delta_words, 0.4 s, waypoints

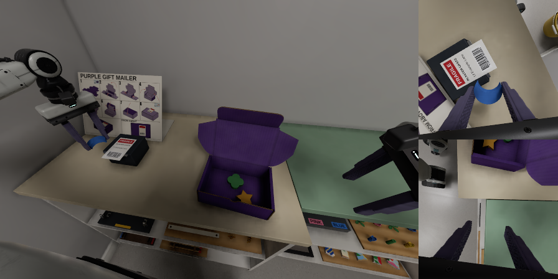R 345 309 160, 5 98 17, 26 -17 95, 70. L -419 350 381, 0 100 0, -51 0 -86, 57. Base. Head 15 42. Camera 1331, 0 67 74, 100 0 0

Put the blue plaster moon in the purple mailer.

R right 0 L right 150 down 1 near 39 tipaway 0 close 3 B500500500 E500500
